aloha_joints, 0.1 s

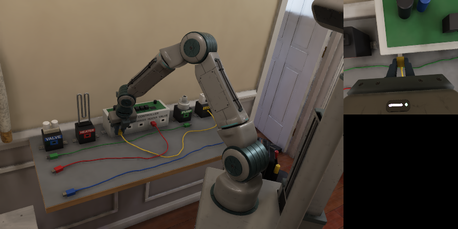R joints 38 37 20 106 -46 28 64, 570 -248 48, 23 -25 -94, -75 -67 0, 19. Torso joints 521. Base. Camera 186 769 779, 14 -85 -50, -97 -21 10
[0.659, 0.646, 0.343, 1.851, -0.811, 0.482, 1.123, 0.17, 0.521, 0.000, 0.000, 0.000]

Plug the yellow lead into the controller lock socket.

[0.658, 0.666, 0.338, 1.816, -0.811, 0.490, 1.117, 0.01, 0.521, 0.000, 0.000, 0.000]
